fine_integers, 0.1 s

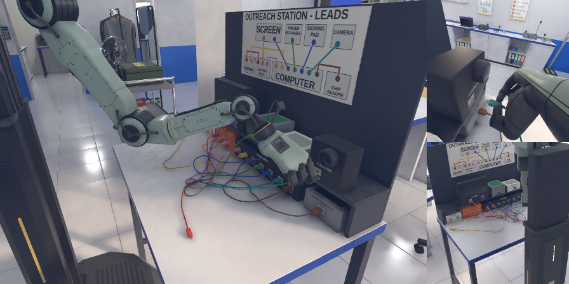R 653 -440 150, 45 0 -89, 2 -100 2, 1, tips 22 42 128, 25 70 131, 8 54 76, -14 52 67. Camera 172 -937 566, 35 84 -42, 92 -39 -1
65327,-43958,14965,30450,432,7261,67,2238,4182,12834,2462,6952,13082,802,5366,7575,-1412,5198,6728

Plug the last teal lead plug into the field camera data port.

67063,-43229,14865,30470,601,7258,0,2590,5879,11886,2809,5251,11981,803,5420,7476,-1415,5183,6758
